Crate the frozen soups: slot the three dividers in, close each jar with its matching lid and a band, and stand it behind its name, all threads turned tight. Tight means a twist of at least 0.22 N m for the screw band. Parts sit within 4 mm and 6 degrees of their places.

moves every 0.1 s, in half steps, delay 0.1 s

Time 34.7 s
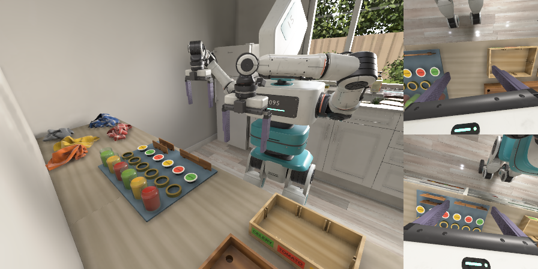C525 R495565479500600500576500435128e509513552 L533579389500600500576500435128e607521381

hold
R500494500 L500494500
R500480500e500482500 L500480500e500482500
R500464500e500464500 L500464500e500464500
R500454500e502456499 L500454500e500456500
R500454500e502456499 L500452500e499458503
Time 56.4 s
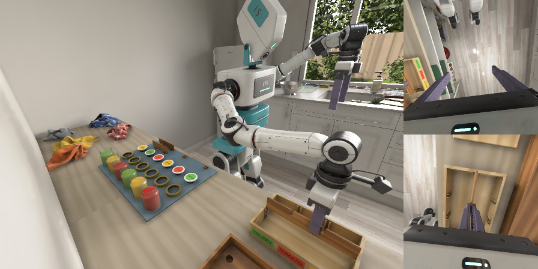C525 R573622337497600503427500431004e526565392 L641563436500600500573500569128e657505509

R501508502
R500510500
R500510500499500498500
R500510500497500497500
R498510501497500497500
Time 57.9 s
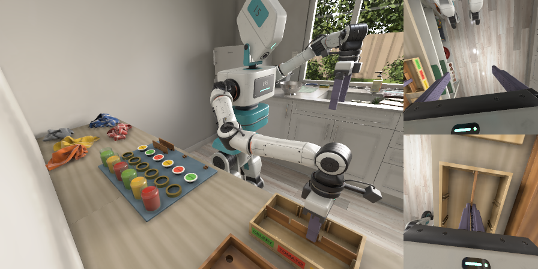C525 R573631337500600500428500431004e523570393 L641563436500600500573500569128e657505509

R501510502
R501512502
R500512500
R500510500
R500508500
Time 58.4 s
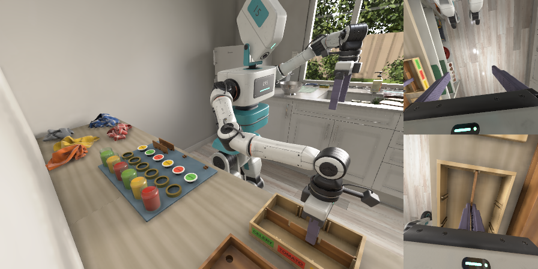C525 R573633337500600500428500431004e523571393 L641563436500600500573500569128e657505509

R500506500
hold
hold
R500500500
hold
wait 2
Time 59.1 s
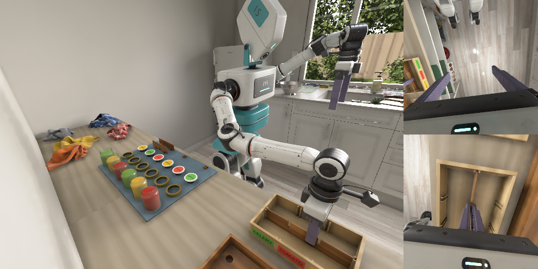C525 R573633337500600500428500431004e523571393 L641563436500600500573500569128e657505509

R500502500500500500520
hold
hold
hold
R500494500
R500480500
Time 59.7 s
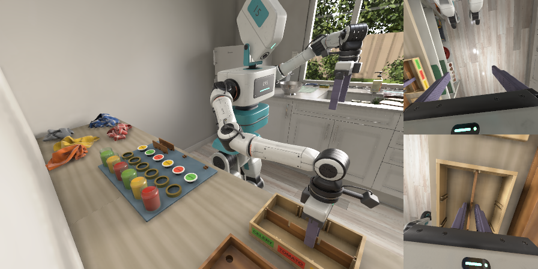C525 R573633338500600500428500431024e523571393 L641563436500600500573500569128e657505509

R496464506499500498500
R487446522
R474444544500500500504
R462468573
R450492593
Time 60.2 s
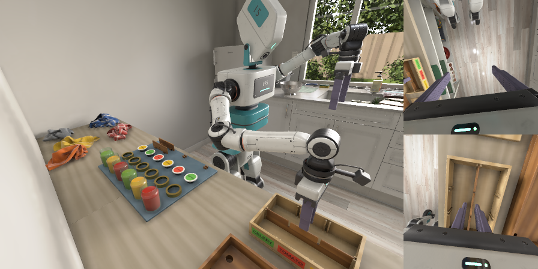C525 R567622347500600499428499431027e509570394 L641563436500600500573500569128e657505509

R443500602
R444500604
R446500603
R446500603
R444502604
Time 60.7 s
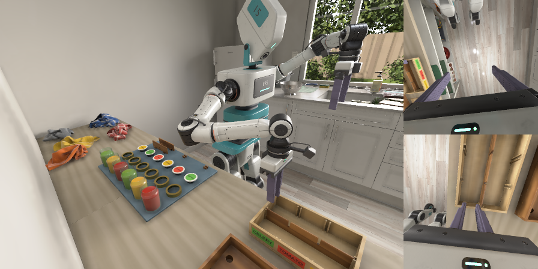C525 R550622378500600498428499431028e482564402 L641563436500600500573500569128e657505509

R447502600502498499500
R454500591
R462500573504500500500
R473500551
R484502530
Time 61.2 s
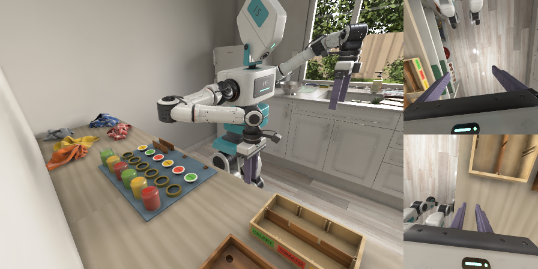C525 R540621397500600499428500430028e467546412 L641563437500600500572500569128e657505509

R494502513
R499500503
hold
hold
B499500500
B495500500
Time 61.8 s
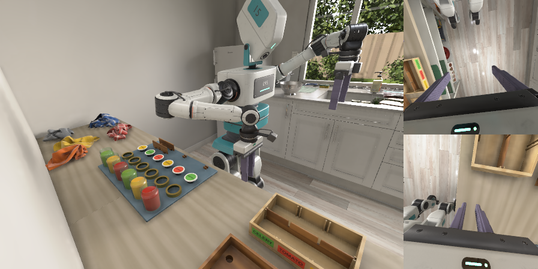C525 R539622399500600500428500431028e466544413 L641563436500600500573500569128e657505509

B488500500
B480500500
B473500500
B467500500
B461500499
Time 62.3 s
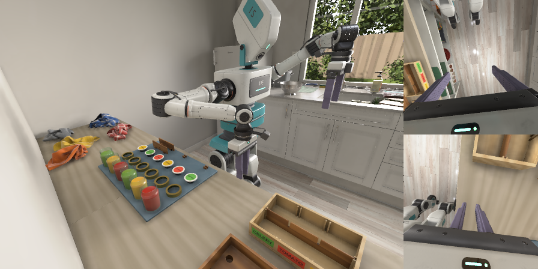C525 R532622406500600500428500431028e458544422 L634563444500600500572500569128e649505518

B455500499
B449500500
B445500500
B441500500
B437500499
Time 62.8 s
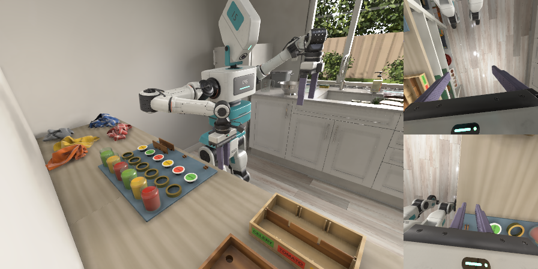C525 R513622426500600500428500431028e437544443 L615563464500600500573500569128e629505539

B434500499
B432500500
B431500500
B430500499
B430500499
